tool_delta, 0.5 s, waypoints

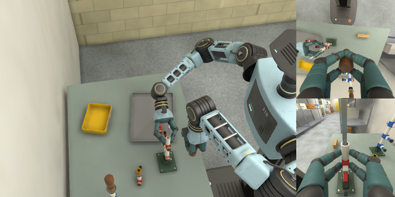R 70 1216 699, 15 34 -93, -99 0 -16, 13, tips 18 -15 130, 19 14 130, -19 14 130, -19 -15 130. L 147 1007 555, 0 100 0, 23 0 -97, 0, tips 21 3 127, 19 -8 130, -19 -5 128, -19 6 129. Base. Camera 1403, -1 80 60, 100 1 0

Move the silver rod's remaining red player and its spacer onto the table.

R598500464500500500487t500507498i500490496m500490496r500510496 L500500500t497478485i500539467m500535469r500463468 B500500500
